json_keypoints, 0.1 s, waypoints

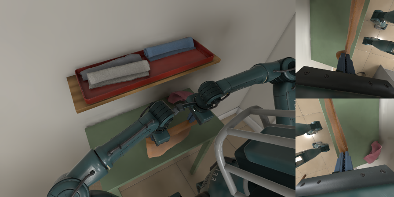R 356 -31 226, 21 0 -98, 98 0 21, 4. L 353 152 225, 21 0 -98, -98 0 -21, 3. Base. Camera 53 316 836, 60 -29 -75, -44 -90 -1
{"right": {"points": [330.8, -31.4, 342.9, 344.3, -31.1, 223.1, 367.4, -31.1, 228.0]}, "left": {"points": [328.0, 151.6, 342.8, 341.5, 151.7, 223.0, 364.2, 151.6, 227.9]}, "base": [0.0, 0.0, 0.000]}

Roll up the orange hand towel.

{"right": {"points": [371.0, -31.5, 294.6, 395.3, -31.5, 176.5, 418.2, -31.4, 183.7]}, "left": {"points": [370.1, 152.9, 294.2, 393.6, 152.8, 175.9, 415.7, 152.7, 182.6]}, "base": [0.0, 0.2, 0.000]}
